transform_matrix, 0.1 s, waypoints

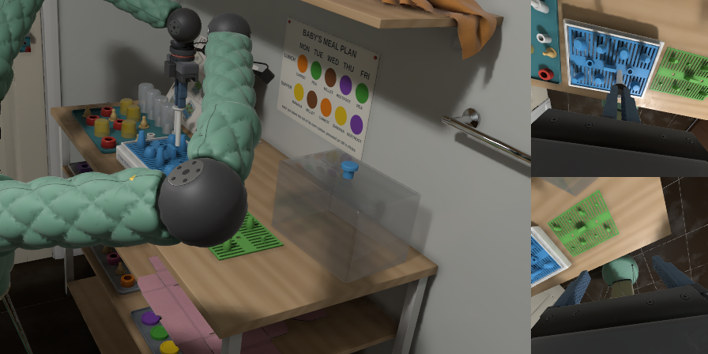R 600 -130 313, 0 0 -100, 0 -100 0, 110. L 601 295 235, 0 1 -100, 22 -98 -1, 8. Camera 257 -1306 798, 32 85 -42, 94 -31 10
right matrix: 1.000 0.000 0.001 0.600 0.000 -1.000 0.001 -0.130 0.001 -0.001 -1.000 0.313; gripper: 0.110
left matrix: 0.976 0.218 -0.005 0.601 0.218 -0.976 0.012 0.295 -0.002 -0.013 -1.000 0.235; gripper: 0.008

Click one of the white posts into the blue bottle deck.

right matrix: 1.000 0.000 -0.001 0.600 0.000 -1.000 -0.001 -0.130 -0.001 0.001 -1.000 0.313
left matrix: 0.974 0.228 -0.001 0.605 0.228 -0.974 0.009 0.267 0.002 -0.009 -1.000 0.215; gripper: 0.000
